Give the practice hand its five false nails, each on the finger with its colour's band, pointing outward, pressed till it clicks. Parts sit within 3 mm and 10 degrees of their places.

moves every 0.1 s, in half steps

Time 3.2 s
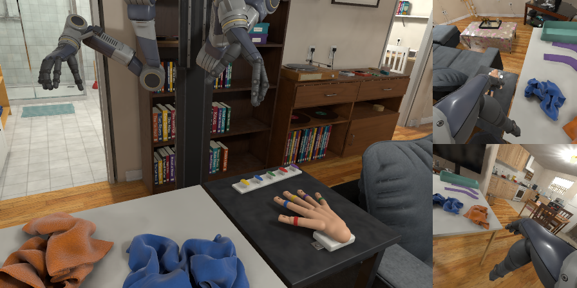C524 R388564482521592467474473407096t515488623i521606624m504606625r487607622l472604602e443565541 L509544419463589473411475539096t515512623i521394624m504394625r487393622l472396602e500540505

hold
R501506502e499508498 L501506502e500506500
R501520502e499522498 L501520502e500520500
R501532502e499534498 L501532502e500534500
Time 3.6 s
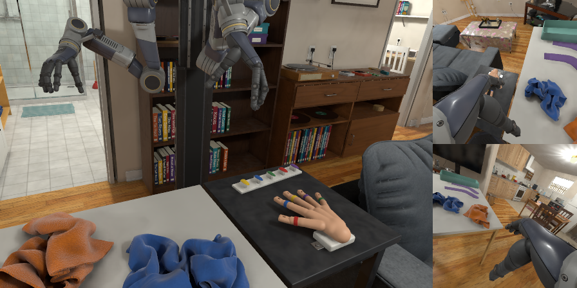C524 R388567482521592467474473407096t515488623i521606624m504606625r487607622l472604602e443567541 L509547419463589473411475539096t515512623i521394624m504394625r487393622l472396602e500542505

R502534503e499538498 L501534502e499536498
R504526502e499530498 L502526503e499528498
L502510503
R501500502
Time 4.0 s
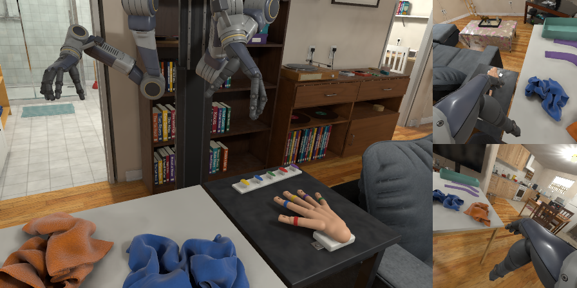C524 R388572482521592467474473407096t515488623i521606624m504606625r487607622l472604602e443574541 L509552418463589473411475539096t515512623i521394624m504394625r487393622l472396602e499548505

hold
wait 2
Lm500502500
Li498500500m500519499r500511501l500502501
Li496500500m500544485r500542494l502524507
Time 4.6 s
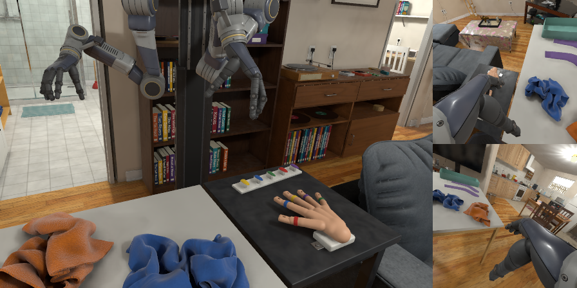C524 R388572482521592467474473407096t515488623i521606624m504606625r487607622l472604602e443573540 L509552418463589473411475539096t515512623i521394624m504400625r487396622l472396603e499548505

Li495500500m502554462r502563467l506554496
Lm502539457r503549448l507560468
Li498500500m502516471r502521458l505536455
Ll501510466
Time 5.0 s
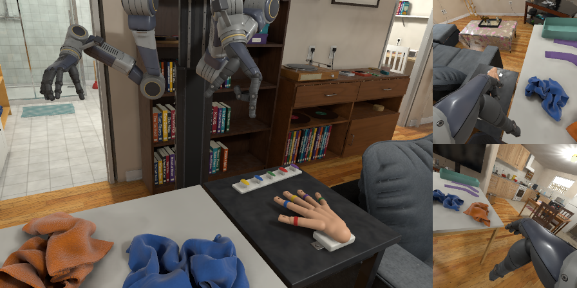C524 R388572482521592467474473407096t515488623i521606624m504606625r487607622l472604602e443573540 L509552419463589473411475539071t515512623i516396624m506456581r490460574l479462576e499548505

Lm500501494
Lt500499500i500501500m500500495r500499495l500499494
L507502508t500491501i500509501
L514508515502498499500t500486501i500512501
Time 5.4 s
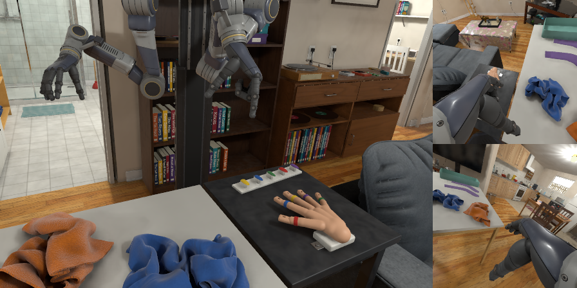C524 R388572482521592467474473407096t515488623i521606624m504606625r487607622l472604602e443573540 L510552419463589473411475539066t515509624i515398625m506456575r490460567l478461560e500548506

L526516529504492495500t500485501i500515501
L539524542508486493500t500487500i500514500
L549534552511482491500t500487500i500513500
L560542562513478487500t500487500i500512500
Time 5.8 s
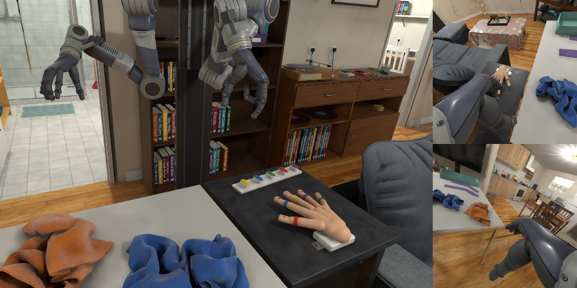C524 R388572482521592467474473407096t515488623i521606624m504606625r487607622l472604602e443573540 L518558427470592474407478529039t515491624i515417625m506456574r490460566l478461560e502553510

L568546567515474486500t500488500i500512500
L570548570516472488500t500490500i500512500
L571550572519474489500t500491500i500511500e509524534
L570552570520474491500t500491500i500504500e485508537
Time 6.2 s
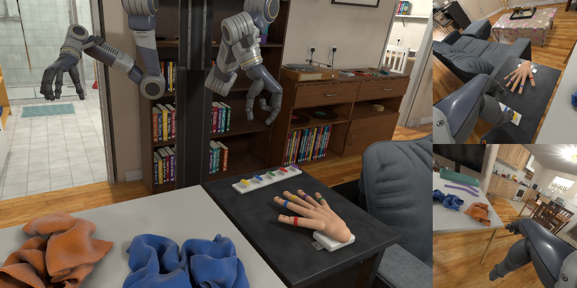C524 R388572482521592467474473407096t515488623i521606624m504606625r487607622l472604602e443573540 L533569442484597481401485507018t515477624i516432625m506456574r490460566l478461560e506560517

L569554569520472491500t500497500i500504500e471498533
L570556570521472492500t500496500e474496527
L570556570522472494500t500498499i500504499e483498519
L569558569522472494500t500496499i500505499m500500497r500500497l501500498e502506515
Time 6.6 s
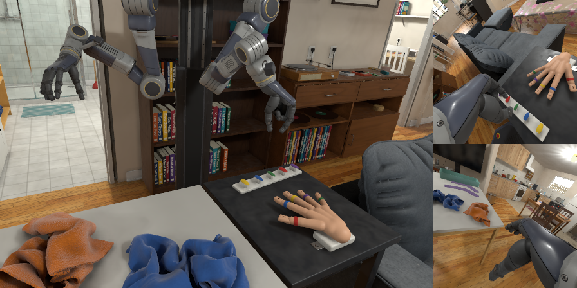C524 R388572482521592467474473407096t515488623i521606624m504606625r487607622l472604602e443573540 L549581457492599494402491484010t515471624i516436625m506456574r490460566l478461560e502560524

L568560567522472494500t500498500i500502500m500500499r500500499l501500500e514512508
L566558563523472496500t500497500i500502500m500500498r500500499l500500499e506504499
L560556558521474497500i500502500m500500498r500500498l500499498e506500490
L553554550521476499500t499501500i499498500m500500502r500500501l500500501
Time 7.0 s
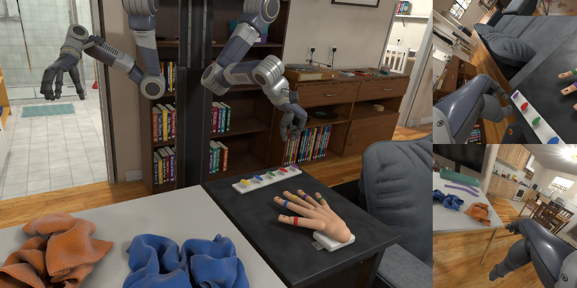C524 R388572482521592467474473407096t515488623i521606624m504606625r487607622l472604602e443573540 L563594471495599509407499464005t516468624i516439625m506456571r490460564l479461558e504562524

L544550543519476500500m500500502r500500502
L538544536516480500500m500500502
L527538526512484500500t500501500m500500501
L520532518510488501500
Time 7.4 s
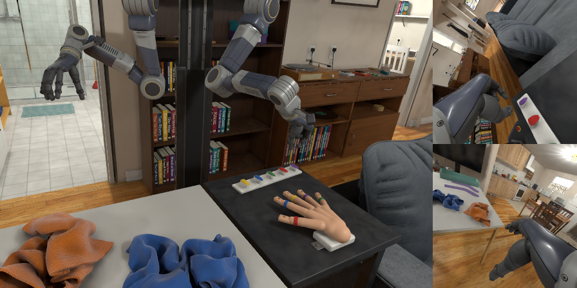C524 R388572482521592467474473407096t515488623i521606624m504606625r487607622l472604602e443573540 L571604479492598521414504450008t515470624i515437625m506457574r490460566l479461560e508562520

L512526512505492501500
L506518506503496501500
L502512503
L501506502
